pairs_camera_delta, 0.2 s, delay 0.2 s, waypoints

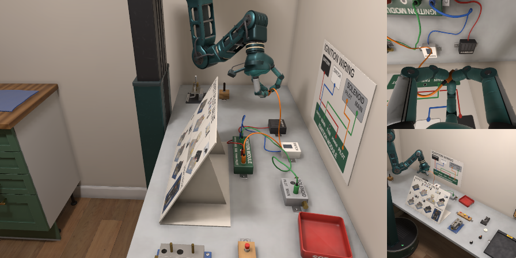R 260 -126 1087, 41 76 51, 48 -65 58, 10, tips 0 -15 136, 9 5 135, -14 8 137. Base. Camera 1490, -3 -87 -50

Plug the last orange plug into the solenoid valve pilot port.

position x=+23 y=+46 z=-128 rotation rx=-15.1 ry=+13.7 rz=+12.1 grip=-10 thumb thumb_x=+0 thumb_y=+5 thumb_z=-4 index index_x=-1 index_y=-1 index_z=+0 middle middle_x=+9 middle_y=-7 middle_z=-8 | base forward=+0 left=+0 turn_left=+0.0
